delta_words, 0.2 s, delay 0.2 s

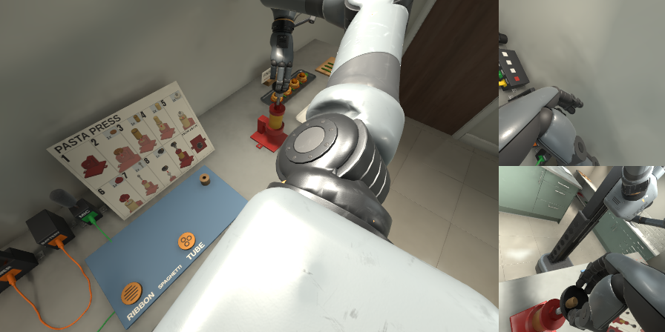R 108 396 618, -2 100 1, -9 1 -100, 35, tips 17 20 123, 26 72 124, 6 71 123, -13 40 65. L -509 188 -67, 7 -4 100, 93 -36 -8, 96, tips 17 13 122, 29 -106 123, 6 -107 125, -18 -107 121. Base. Head -56 55. Camera 683, 0 82 57, 100 0 0

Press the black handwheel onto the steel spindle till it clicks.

R down 14 away 2 tipaway 0 close 15t500508499i500499500m500500501r500501495 L away 4 tipaway 0 B500500500 E501500
